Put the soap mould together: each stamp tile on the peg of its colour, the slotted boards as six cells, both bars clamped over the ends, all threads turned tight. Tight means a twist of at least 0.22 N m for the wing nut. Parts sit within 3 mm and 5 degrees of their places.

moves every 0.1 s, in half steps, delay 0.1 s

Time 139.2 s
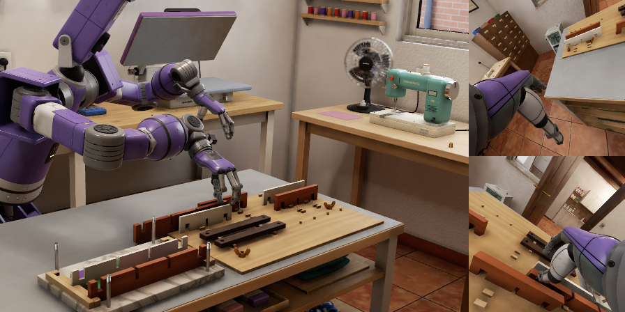C515 R499644665519596480565472429040t515520624i523574626m506574625r490540566e424604635 L485631788500600500402500520096t515512623i521394624m504394625r487393622e420614849

hold
Rt499497500
hold
hold
R500492500
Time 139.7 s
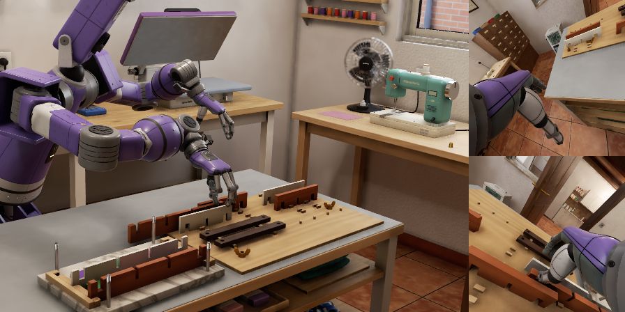C515 R497644663519596480565472429040t515519624i523574626m506574625r490540566e423604633 L485631788500600500402500520096t515512623i521394624m504394625r487393622e420614849

R502482501
R504476501
R502478501t501501500e504482501
R500486500t501502500
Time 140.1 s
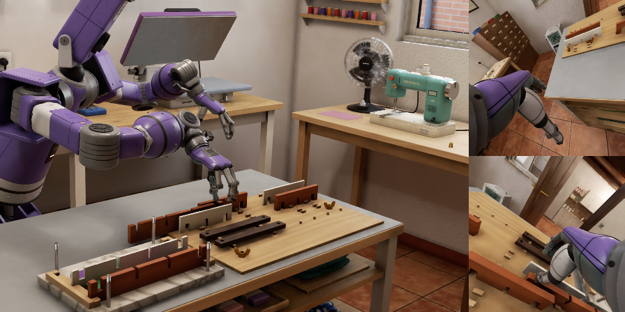C515 R497641663519596480565472429042t514517624i523574626m506574625r490540566e423603633 L485631788500600500402500520096t515512623i521394624m504394625r487393622e420614849

R500494500
hold
hold
R498488499501500502500t500505500i500494500m500495500
R491478493
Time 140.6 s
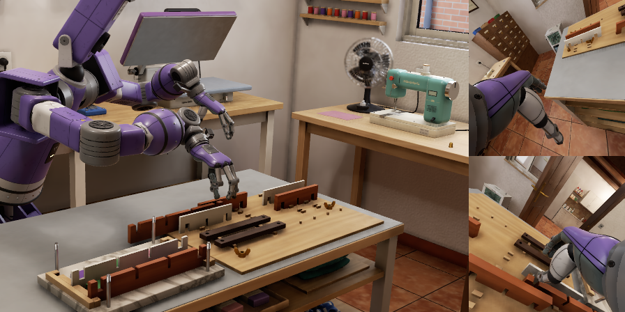C515 R497640663519596479565472429041t515519624i523574626m506574625r490540566e423601633 L485631788500600500402500520096t515512623i521394624m504394625r487393622e420614849

R472482480505500504500t500505500i500494500m500495500
R448496463509500507500t500505500m500496500
R426506446513500512500t500502500m500499500
R414512438515498515500t501507499i500496499m500496499r500500499
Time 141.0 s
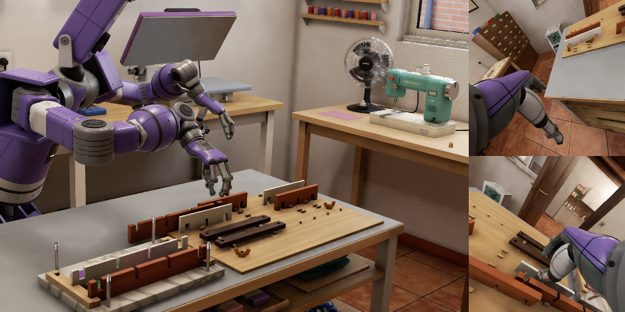C515 R492637659516597483565476428029t515524625i523567626m506568626r490540566e418600628 L485631788500600500402500520096t515512623i521394624m504394625r487393622e420614849

R412514438515498515500t500502500i500499500m500499500r500500501e403492439
R412512438515500515500e399488447
R420510444515500515500r500500501e408486459
R434510454511500511500i500501500
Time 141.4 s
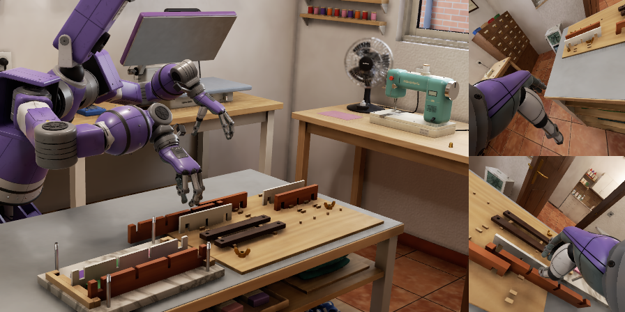C515 R473640647506600493568491427023t515528624i524565625m506566625r490540566e399599615 L485631788500600500402500520096t515512623i521394624m504394625r487393622e420614849

R453508468508500508500
R469504479507500506500
R484502489
hold
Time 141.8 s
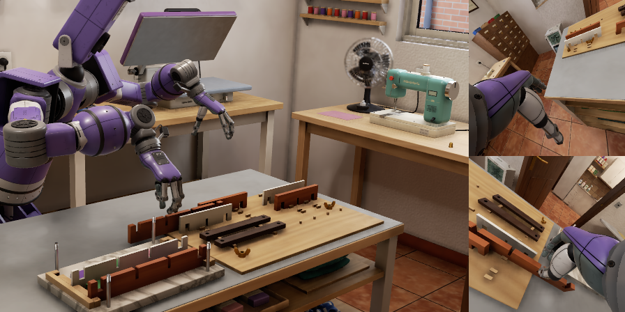C515 R462641639500600500568500427024t515527625i524566625m506566625r490540566e386597611 L485631788500600500402500520096t515512623i521394624m504394625r487393622e420614849

hold
hold
R502510501
R502522501
R500532500
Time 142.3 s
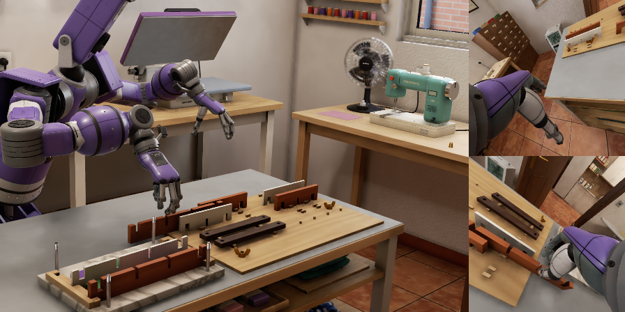C515 R462642639500600500568500427024t515527625i524566625m506566625r490540566e385597611 L485631788500600500402500520096t515512623i521394624m504394625r487393622e421614849

R500532500
R500528500
R500522500
R500512500
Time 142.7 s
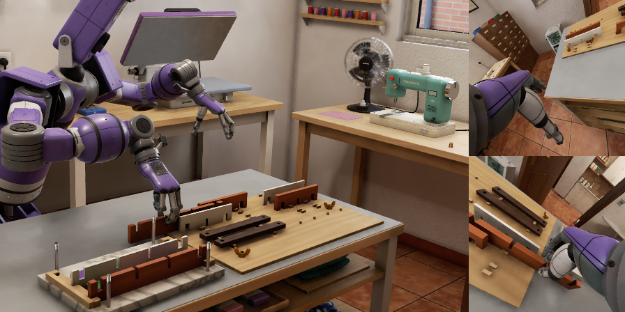C515 R462648639500600500568500427024t515527625i524566625m506566625r490540566e385599611 L485631788500600500402500520096t515512623i521394624m504394625r487393622e421614849

hold
R500500500
hold
Rt500504500i500497500m500497500
Rt500506500i500495500m500495500
Ri500495500m500495500
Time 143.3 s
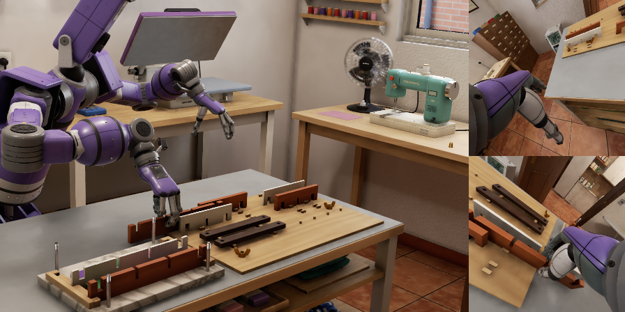C515 R462650639500600500568500427023t515528625i524566626m506566625r490540566e385600611 L485631788500600500402500520096t515512623i521394624m504394625r487393622e421614849

Rt500505500i500494500m500495500
Rt500505500i500494500m500495500
Rt500505500i500494500m500494500
Rt500500499i500498500m500494500
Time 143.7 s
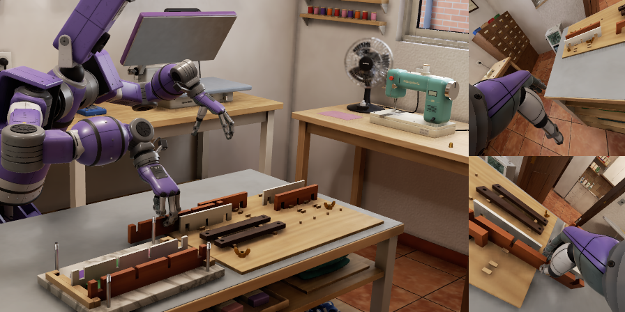C515 R462650639500600500568500427010t515534625i524559626m506559626r490540566e385600611 L485631788500600500402500520096t515512623i521394624m504394625r487393622e421614849

Rt500506498i499497499m500498499r500500499
Rt501515495i499494497m500495497r500500497
Rt502523492i498491496m499493495
R500496500t502522492i498490496m499491495r500500497
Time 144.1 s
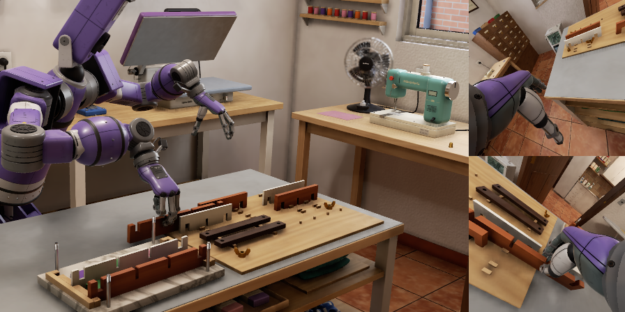C515 R462650639500600500568500427008t515535625i524557626m506557626r490540565e385600611 L485631788500600500402500520096t515512623i521394624m504394625r487393622e421614849

R500482500i498489496r500500497
R500464500
R500440500r500500497
R499422498r500501497
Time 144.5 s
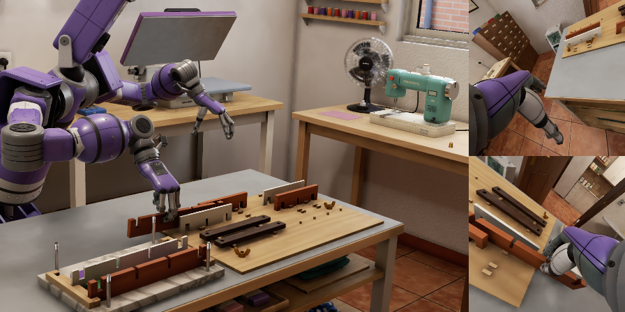C515 R462646639500600500568500427006t515536624i524557625m506557625r490540561e385599611 L485631788500600500402500520096t515512623i521394624m504394625r487393622e421614849

R495416488
R487422473r500501497
R471444442
R455466410
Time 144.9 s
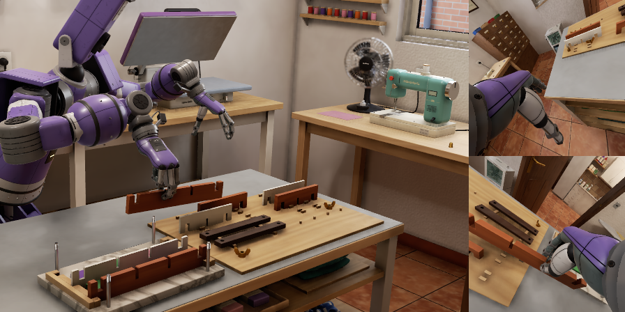C515 R461630637500600500568500427006t515536624i524557625m506557625r490541558e383594610 L485631788500600500402500520096t515512623i521394624m504394625r487393622e421614849

R445482393r500501499
R443488386
R444490389
R444490389501500498500
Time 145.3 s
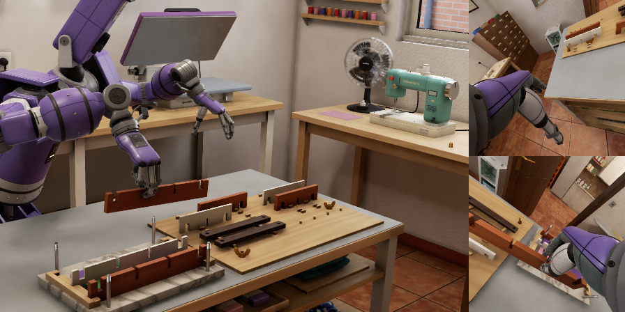C515 R451625616500600500568500427006t515536624i524557625m506557625r490542556e364592609 L485631788500600500402500521096t515512623i521394624m504394625r487393622e420614849

R442488388
R442490388e434496513
R447504400500498500500e451502513
R457520415e459502511
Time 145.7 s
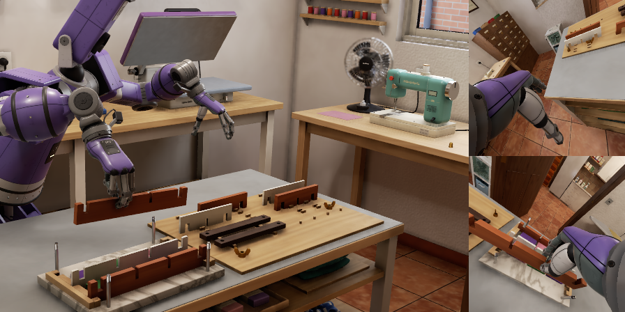C515 R439623593500600501568500427006t515536624i524557625m506557625r490542556e348590611 L485631788500600500402500520096t515512623i521394624m504394625r487393622e420614849

R472544444e473498509
R488560476e482502505
R495558495
R500542500
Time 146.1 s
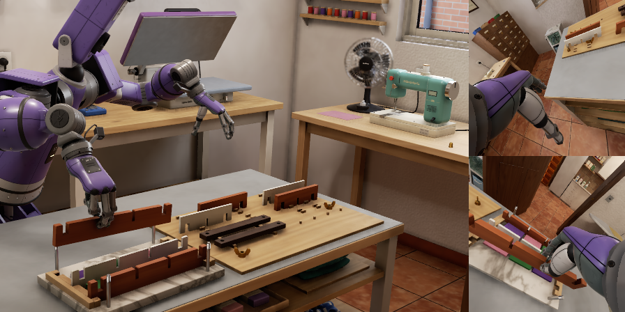C515 R433631581500600501569501428006t515536624i524557625m506557625r490542556e342590613 L485631788500600500402500520096t515512623i521394624m504394625r487393622e420614849

R500522500
hold
R500500500
hold
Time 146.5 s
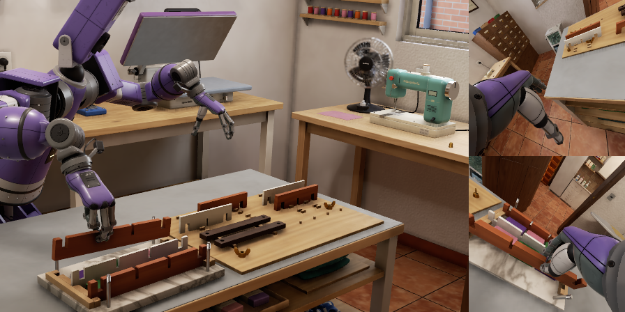C515 R433637580500600501569500428006t515536624i524557625m506557625r490542556e341590613 L485631788500600500402500520096t515512623i521394624m504394625r487393622e421614849

hold
R500508500499500498500
R500516500
R500520500499498498500
R500518500
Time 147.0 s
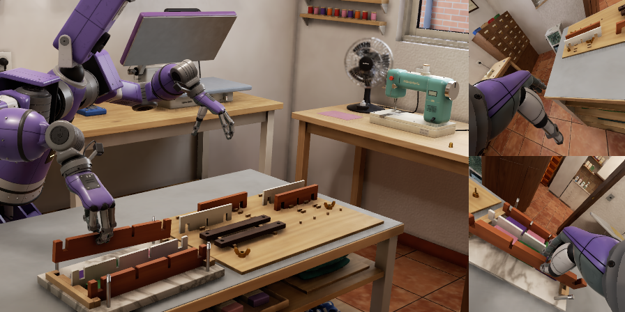C515 R433639580501600500569499428006t515536624i524557625m506557625r490542556e341590613 L485631788500600500402500520096t515512623i521394624m504394625r487393622e421614849

R500514500
R500512500
R500508500
R500504500
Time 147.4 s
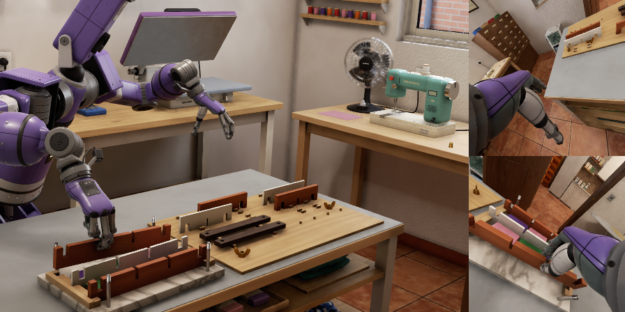C515 R433642580502600500570498428006t515536624i524557625m506557625r490542556e341590613 L485631788500600500402500520096t515512623i521394624m504394625r487393622e421614849

hold
hold
R501504502
R503508505502502499500
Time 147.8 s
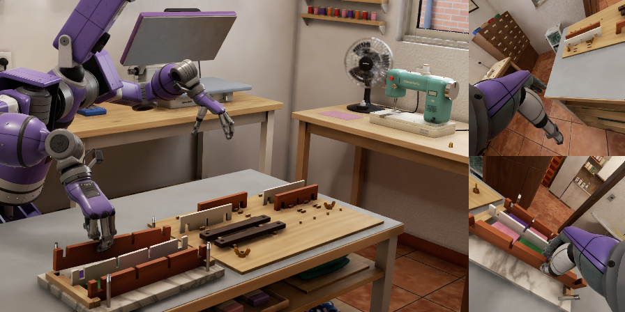C515 R433642580502600500570498428006t515536624i524557625m506557625r490542556e341590613 L485631788500600500402500520096t515512623i521394624m504394625r487393622e421614849

R503510503503502497500
R500510500504500495500
R498510499504500495500
R498510499504500495500
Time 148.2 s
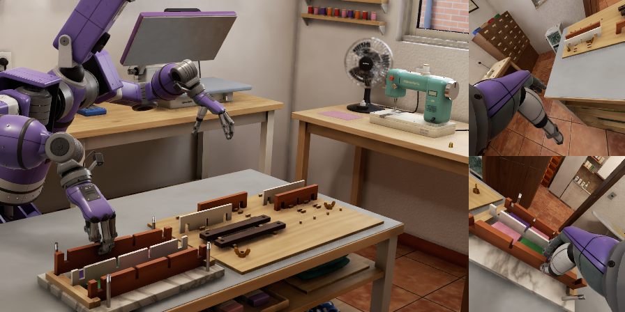C515 R433644581504600501569498428006t515536624i524557625m506557625r490542556e341590613 L485631788500600500402500520096t515512623i521394624m504394625r487393622e421614849

R499510498503500497500
R499510498503500497500
Rt504521492i498489496r500501500
hold
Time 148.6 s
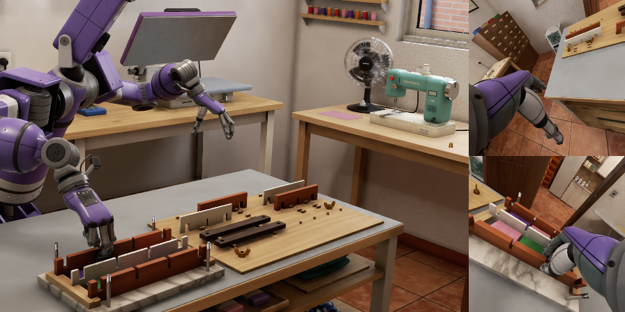C515 R433647580506600504569498428006t515536624i524557625m506557625r490542556e340590613 L485631788500600500402500520096t515512623i521394624m504394625r487393622e421614849

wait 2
Rt502516495i498491497m500494498
Rt501505498i499497499m500498499
Rt500499500i500501500m500501500
Rt500499500i500501500
Rt500499500i500502500m500502500
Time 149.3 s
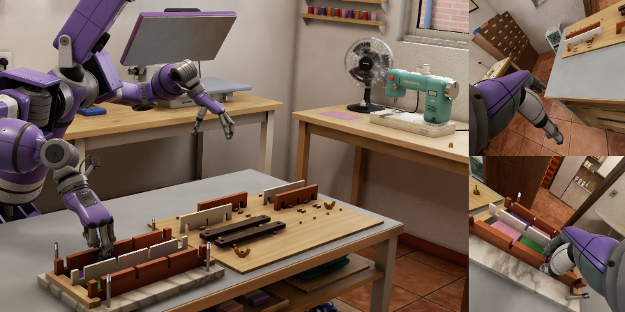C515 R433647580507600504569498428009t515534625i524558626m506558625r490543556e340590613 L485631788500600500402500520096t515512623i521394624m504394625r487393622e421614849

Rt500498500i500502500m500502500
Rt500495500i500506500m500506500r500499501
Rt500494500i500506500r500498505
Rt500496500r500497507
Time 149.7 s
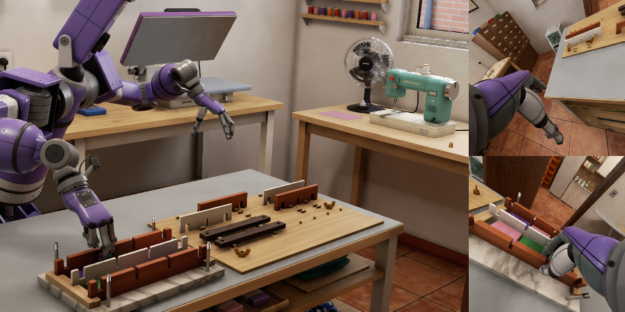C515 R433647580507600504569498428017t515531625i524562626m506563625r490543557e340590613 L485631788500600500402500520096t515512623i521394624m504394625r487393622e421614849

Rr500498506
Rr500499505
hold
R500498500
